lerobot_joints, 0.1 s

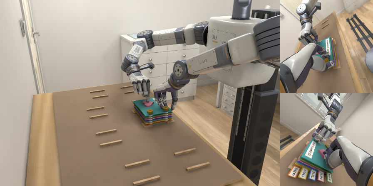R joints 75 51 -91 108 140 -33 -73, 460 -35 76, 0 51 -86, 0 86 51, 0, tips 21 44 81, 17 51 125, 6 43 75, -10 40 66, -22 39 60. L joints 115 42 -128 127 86 -24 10, 406 51 72, 0 -4 -100, -28 96 -4, 16, tips 33 -32 122, 23 -61 124, 5 -65 124, -10 -41 60, -21 -40 54. Torso joints 658. Base. Camera 815 876 518, -31 -87 -39, -94 34 -2
{"right_j1.pos": 74.6, "right_j2.pos": 51.4, "right_j3.pos": -91.2, "right_j4.pos": 107.6, "right_j5.pos": 140.5, "right_j6.pos": -33.5, "right_j7.pos": -72.9, "right_grip.pos": 0, "right_thumb_x.pos": 20.7, "right_thumb_y.pos": 44.3, "right_thumb_z.pos": 80.7, "right_index_x.pos": 16.7, "right_index_y.pos": 50.5, "right_index_z.pos": 125.3, "right_middle_x.pos": 6.0, "right_middle_y.pos": 43.1, "right_middle_z.pos": 74.7, "right_ring_x.pos": -10.1, "right_ring_y.pos": 39.9, "right_ring_z.pos": 66.3, "right_little_x.pos": -22.2, "right_little_y.pos": 38.9, "right_little_z.pos": 59.8, "left_j1.pos": 114.7, "left_j2.pos": 41.6, "left_j3.pos": -127.8, "left_j4.pos": 126.9, "left_j5.pos": 86.5, "left_j6.pos": -23.7, "left_j7.pos": 10.2, "left_grip.pos": 16, "left_thumb_x.pos": 33.5, "left_thumb_y.pos": -32.2, "left_thumb_z.pos": 122.4, "left_index_x.pos": 23.1, "left_index_y.pos": -60.8, "left_index_z.pos": 124.1, "left_middle_x.pos": 5.2, "left_middle_y.pos": -64.9, "left_middle_z.pos": 124.3, "left_ring_x.pos": -9.5, "left_ring_y.pos": -41.4, "left_ring_z.pos": 59.8, "left_little_x.pos": -21.2, "left_little_y.pos": -40.3, "left_little_z.pos": 54.2, "t1.pos": 658.0, "forward.pos": 0.0, "left.pos": 0.0, "turn_left.pos": 0.0}

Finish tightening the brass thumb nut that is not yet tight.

{"right_j1.pos": 74.6, "right_j2.pos": 51.2, "right_j3.pos": -91.3, "right_j4.pos": 107.3, "right_j5.pos": 140.4, "right_j6.pos": -33.6, "right_j7.pos": -72.9, "right_grip.pos": 0, "right_thumb_x.pos": 21.3, "right_thumb_y.pos": 44.5, "right_thumb_z.pos": 80.8, "right_index_x.pos": 15.8, "right_index_y.pos": 54.1, "right_index_z.pos": 125.1, "right_middle_x.pos": 6.3, "right_middle_y.pos": 43.3, "right_middle_z.pos": 75.1, "right_ring_x.pos": -10.1, "right_ring_y.pos": 39.9, "right_ring_z.pos": 66.2, "right_little_x.pos": -22.2, "right_little_y.pos": 39.0, "right_little_z.pos": 59.8, "left_j1.pos": 114.7, "left_j2.pos": 41.8, "left_j3.pos": -127.8, "left_j4.pos": 126.3, "left_j5.pos": 87.4, "left_j6.pos": -23.7, "left_j7.pos": 8.4, "left_grip.pos": 35, "left_thumb_x.pos": 17.4, "left_thumb_y.pos": -21.2, "left_thumb_z.pos": 124.4, "left_index_x.pos": 24.1, "left_index_y.pos": -71.8, "left_index_z.pos": 125.1, "left_middle_x.pos": 5.9, "left_middle_y.pos": -69.5, "left_middle_z.pos": 125.1, "left_ring_x.pos": -9.6, "left_ring_y.pos": -41.0, "left_ring_z.pos": 62.6, "left_little_x.pos": -21.7, "left_little_y.pos": -40.0, "left_little_z.pos": 56.1, "t1.pos": 657.8, "forward.pos": 0.0, "left.pos": 0.1, "turn_left.pos": 0.0}
